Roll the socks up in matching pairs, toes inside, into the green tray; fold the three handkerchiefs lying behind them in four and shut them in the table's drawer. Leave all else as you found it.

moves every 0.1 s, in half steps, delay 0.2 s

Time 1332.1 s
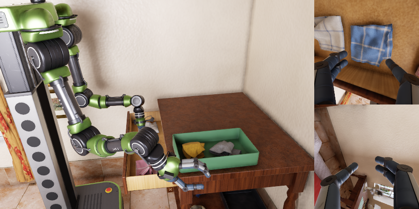C526 R528645400594532486533406507040t500471646i512528646m488528647e416639458 L465708572503596528508528404089t500554646i512447647m488448647e377644586

L498522490514500502500
L499522492514500502500
L499522492514500502500
L499524494514500502500
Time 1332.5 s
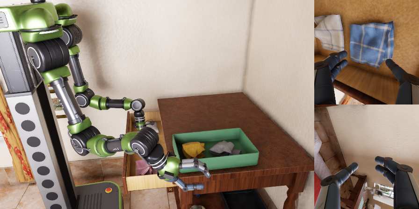C526 R528645400594532486533406507040t500471646i512528646m488528647e416639458 L465712570501593536508536407089t500554646i512447647m488448647e379644585

L499524496512498502500
L498526498
L498526500
L498524500
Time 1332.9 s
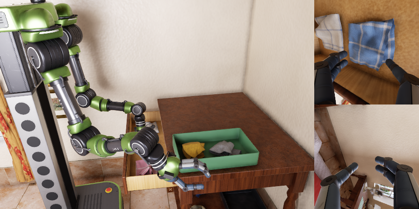C526 R528645400594532486533406507040t500471646i512528646m488528647e416639458 L465716569500590543507543410089t500554646i512447647m488448647e381644584

L498520500
hold
L498506502
hold
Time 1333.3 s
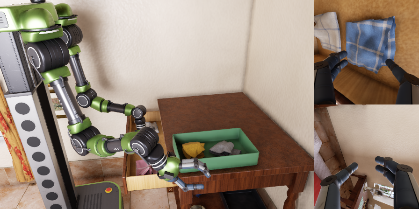C526 R528645400594532486533406507040t500471646i512528646m488528647e416639458 L465720569500590544508544411089t500554646i512447647m488448647e382644583

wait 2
L498500502
L498502500
L498504500
L498506500
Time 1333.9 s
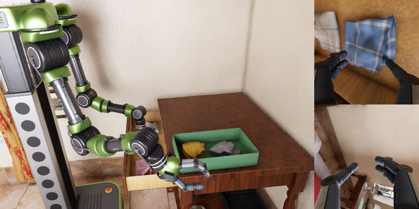C526 R528645400594532486533406507040t500471646i512528646m488528647e416639458 L465720569500590544508544411089t500554646i512447647m488448647e382644583

L500506502
hold
L500504502
hold
